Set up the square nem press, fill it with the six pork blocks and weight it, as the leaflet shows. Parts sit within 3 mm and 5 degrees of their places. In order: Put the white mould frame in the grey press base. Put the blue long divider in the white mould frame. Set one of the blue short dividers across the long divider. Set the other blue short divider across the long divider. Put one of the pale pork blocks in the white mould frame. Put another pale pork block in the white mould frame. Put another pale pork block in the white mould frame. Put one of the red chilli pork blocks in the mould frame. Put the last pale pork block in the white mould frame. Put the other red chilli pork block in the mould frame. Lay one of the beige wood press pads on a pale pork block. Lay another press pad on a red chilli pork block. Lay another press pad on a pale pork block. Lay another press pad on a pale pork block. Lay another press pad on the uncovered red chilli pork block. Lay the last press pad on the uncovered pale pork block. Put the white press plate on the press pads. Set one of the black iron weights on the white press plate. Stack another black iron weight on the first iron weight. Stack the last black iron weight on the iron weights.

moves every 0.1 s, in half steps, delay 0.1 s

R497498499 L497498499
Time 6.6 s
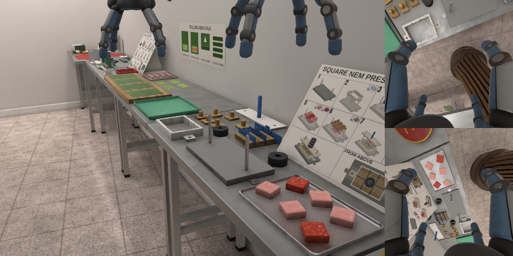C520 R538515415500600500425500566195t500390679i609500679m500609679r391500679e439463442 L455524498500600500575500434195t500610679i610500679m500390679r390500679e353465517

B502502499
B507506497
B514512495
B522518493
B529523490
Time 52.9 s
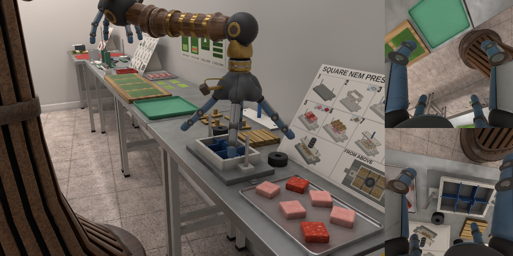C520 R526581462497600499520502598195t500390679i645500659m500609679r355500658e442495519 L417524609500600500564500423195t500610679i610500679m500390679r390500679e318471633

R510486475500484500500t500512500i501500499m500489500
R513480466500480500500t500510500m500489500
R516476460502476499500t500506500m500490499
R517474453502476499500t500505500m500490499
R520472450502476499500t500504500m500490500e517520453
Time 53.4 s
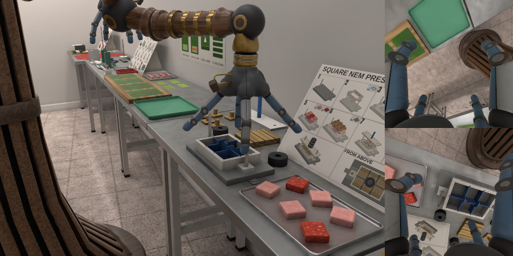C520 R529576454497600499503501600168t500406679i644500659m500594679r354500658e443499512 L417524609500600500564500423195t500610679i610500679m500390679r390500679e318471633

R520474450502476499500t500506500m500488500
R519476453502474499500t500507500m500488500
R517478453501474497500t500508500m500489500
R517482458501474497500t500508500m500488500
R514486461501476497500t500507500m500488500
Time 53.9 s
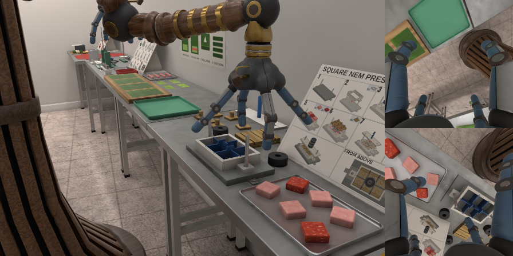C520 R534569441498600499479501598142t500416679i644500659m500577679r354500658e446505497 L418524609500600500564500423195t500610679i610500679m500390679r390500679e318471633

R513488464502476499500t500507500m500488500
R512490468502474499500t500508500m500488500e508510457
R509494471501474497500t500508500m500488500
R510498475501474497500t500508500m500488500
R508502474501476497500t500511500m500488500
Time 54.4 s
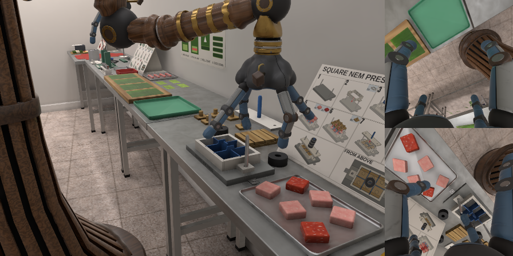C520 R538567433499600499455500589112t500428679i644500659m500560679r354500658e448509484 L418524609500600500564500423195t500610679i610500679m500390679r390500679e318471633

R507506478501476497500t500512500m500488500
R508508480501476497500t500512500m500488495
R507516478500480500500t500512500m500488490
R505528479500486500500t500513500m500489488e509500490
R506546481501490497500t500513497
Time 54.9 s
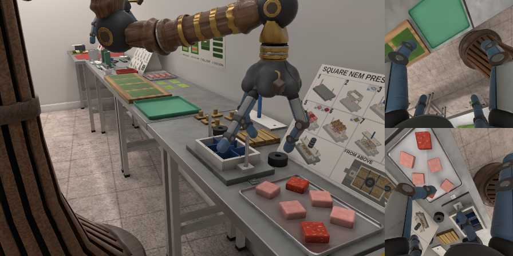C520 R540570427499600500437500578075t500446679i644500659m500540672r354500658e448511474 L418524609500600500564500423195t500610679i610500679m500390679r390500679e318471633

R505560485501492497500t500513491m500495493
R504568488499494498500t500512488m500496496e492504471
R502572493499494498500t500511487m500497497e489504470
R499570496499494498500t500505498i501500499m500496497r501500500e494504483
R499562498499494498500t500498501i502500498m500499499r500500499e501502496
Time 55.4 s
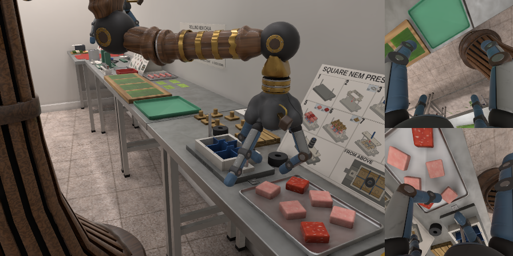C520 R541588425499600500431499573048t500466665i644500659m500533663r354500658e448511469 L418524609500600500564500423195t500610679i610500679m500390679r390500679e318471633

R500546500499496498500t500500499r499500499e504500501
R500532500t500502495
R497516499t500502499i502500498m500498499r500500501
Rt500499501m500501501r501500501
Rt500499500m500499500
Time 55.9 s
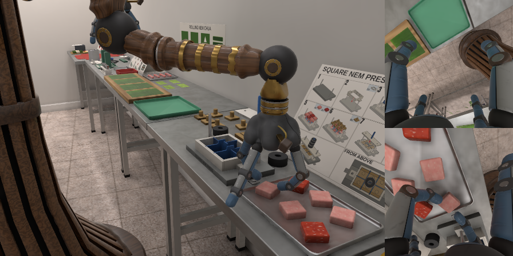C520 R541598425499600500430500571046t500466665i643500660m500531662r353500657e448511469 L418524609500600500564500423195t500610679i610500679m500390679r390500679e318471633

Rt500501498i504500496m500501501
R500500500t500502497m500501500r497500497
hold
R500504500t500501499
R497512499i503500497
